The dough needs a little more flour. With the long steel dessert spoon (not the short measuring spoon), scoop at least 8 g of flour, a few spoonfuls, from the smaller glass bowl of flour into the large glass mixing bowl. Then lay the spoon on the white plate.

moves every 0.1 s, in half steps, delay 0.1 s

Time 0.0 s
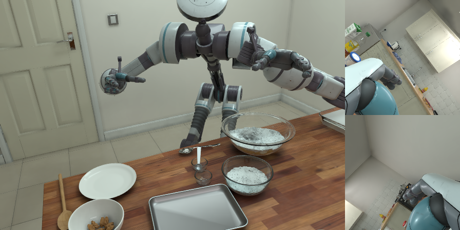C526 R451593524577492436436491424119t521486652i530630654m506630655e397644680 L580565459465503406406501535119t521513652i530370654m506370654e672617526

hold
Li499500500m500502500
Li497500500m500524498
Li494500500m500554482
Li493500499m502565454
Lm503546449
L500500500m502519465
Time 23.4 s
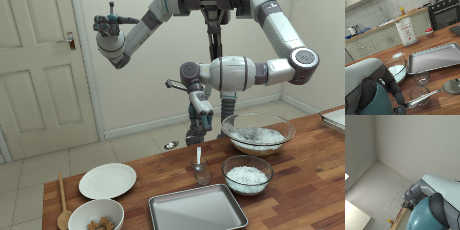C526 R451533524577492437436490424119t521486652i530630654m506630655e413601675 L520634483491597477450516585000t524457633i528433636m508445581e624586524

L555478445499526502500m500500501e589446500
L557486446501526502500e589450509
L557486446501528502500m500501502e586450512
L556488443499528502500m500501502e581450517
L556490443499528502500m500501502e576454519
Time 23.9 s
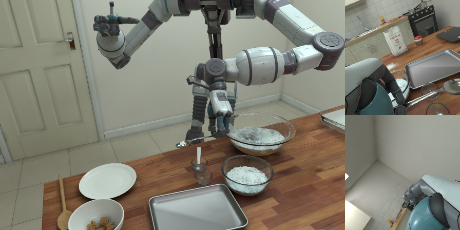C526 R451533524577492437436490424119t521486652i530630654m506630655e413601675 L534629469486597480472515595000t524457633i528433636m508445583e646572524

L554490443499526502500m500500502e569454520
L556494443500526500500e563458520
L554494443500526500500e557458520
L554496443499528502500e551460519
L552498442499528502500
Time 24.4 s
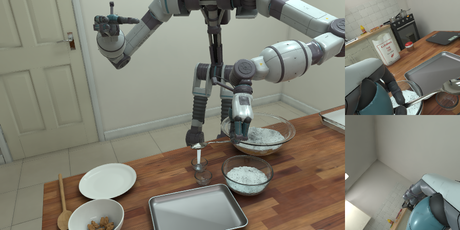C526 R451533524577492437436490424119t521486652i530630654m506630655e413601675 L548627454483597484496516599000t524457633i528433636m508445585e662560529

L554502443498526499500
L552498442498526499500i501504498m500500501
L551502444499526498500
L549506443499526498500
L549508443499526498500
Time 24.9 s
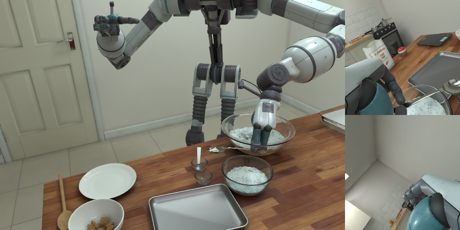C526 R451533524577492437436490424119t521486652i530630654m506630655e413602675 L561627440481597487520516597000t524457633i528433636m508446586e671552532

L549508445501526498500e505470495
L549506445499526498500
L547504445499526498500
L546508449499526496500
L536508454496522493500
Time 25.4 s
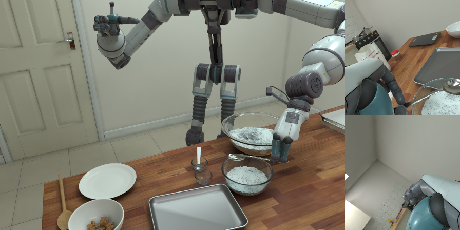C526 R451533524577492437436490424119t521486652i530630654m506630655e413601675 L573629426482598491543516589000t524457633i528433637m508445586e672546531

L527514464493518490500
L512520480490514485500
L502522494487508482500
L492524506487502482500
L490522507488500482500t502496498m500500501
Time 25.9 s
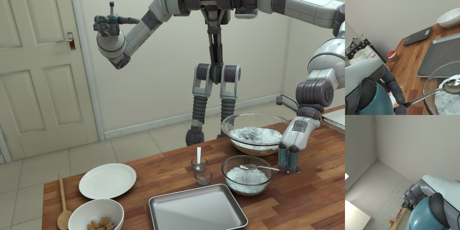C526 R451533524577492437436490424119t521486652i530630654m506630655e413601675 L578634419493599485556516581000t524457633i528433637m508445586e669545528

L492522506491500487500
L495520503m500500499
L500518500m500500498
L501508498e497498497
Le499496498
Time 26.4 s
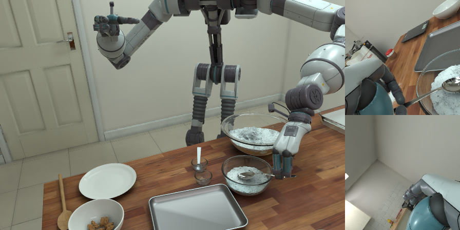C526 R451533524577492437436490424119t521486652i530630654m506630655e413601675 L577639420500598480557516581000t524457633i528433637m508445585e667549528

L499500502
hold
hold
L501500498
hold
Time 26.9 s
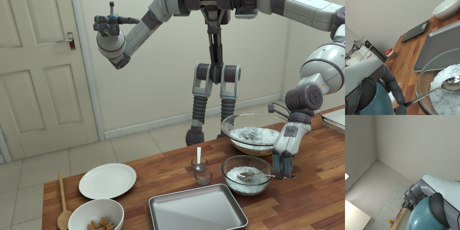C526 R451533524577492437436490424119t521486652i530630654m506630655e413601675 L577639420500598480557516581000t525457633i528433637m508446585e667549527

hold
Lm500500498
hold
hold
hold
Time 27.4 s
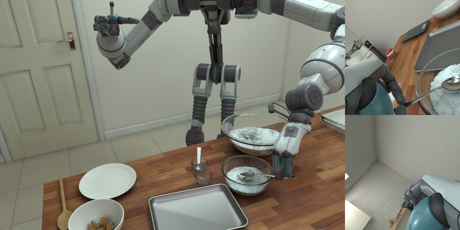C526 R451533524577492437436490424119t521486652i530630654m506630655e413601675 L577639420500598480557516581000t525457633i528433637m508445583e667549527

hold
hold
hold
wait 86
Lt501496499i501505497m500499499
hold
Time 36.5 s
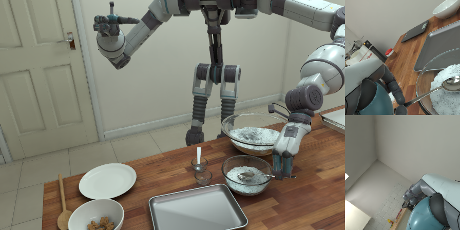C526 R451533524577492437436490424119t521486652i530630654m506630655e413601675 L577639420500598480557516581000t525457633i528433637m508446583e667549527

hold
hold
hold
hold
L500502500t501497499i500503498
L500504500t500499500i500501500
